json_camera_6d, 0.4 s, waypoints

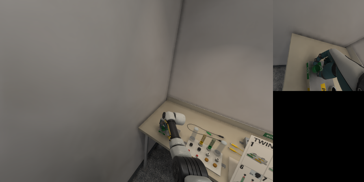R 221 301 819, 0 87 49, -29 -46 84, 3, tips 1 33 125, 29 57 125, 7 45 68, -10 42 61, -22 41 56. Base. Camera 719, 0 -87 -49
{"arm": {"position": [0.221, 0.301, 0.819], "rotation": [-0.957, 0.142, -0.253, -0.290, -0.464, 0.837], "gripper": 0.003, "thumb": [0.001, 0.033, 0.125], "index": [0.029, 0.057, 0.125], "middle": [0.007, 0.045, 0.068], "ring": [-0.010, 0.042, 0.061], "little": [-0.022, 0.041, 0.056]}, "base": [0.000, 0.000, 0.000]}

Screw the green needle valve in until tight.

{"arm": {"position": [0.220, 0.301, 0.819], "rotation": [-0.957, 0.142, -0.254, -0.291, -0.464, 0.837], "gripper": 0.000, "thumb": [0.017, 0.043, 0.122], "index": [0.021, 0.048, 0.120], "middle": [0.007, 0.045, 0.069], "ring": [-0.010, 0.041, 0.062], "little": [-0.021, 0.041, 0.055]}, "base": [0.000, 0.000, 0.000]}
